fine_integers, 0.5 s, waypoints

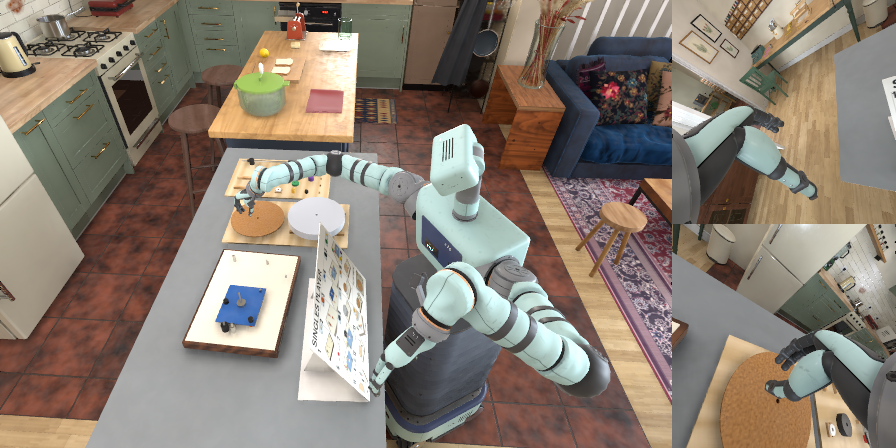R 553 -542 113, 0 0 -100, 56 -83 0, 25, tips 13 21 104, 20 58 105, 6 58 105. L 495 331 392, 0 0 -100, -98 -20 0, 81, tips 13 10 103, 18 -89 104, 3 -90 105. Base. Camera 754 610 1089, -33 -66 -68, -90 44 1
55269,-54194,11306,-30028,-9158,-5,2472,1309,2079,10438,1995,5828,10523,550,5793,10504,49464,33085,39218,24324,-19852,32,8060,1270,1032,10331,1781,-8901,10427,346,-8950,10525,0,0,0

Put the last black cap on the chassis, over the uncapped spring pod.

55360,-54101,11288,-30033,-9156,18,2480,1305,2075,10439,2039,5848,10475,583,5729,10559,49606,33211,39108,24318,-19849,43,8060,1269,1030,10332,1783,-8901,10427,346,-8950,10525,1227,2922,-2053
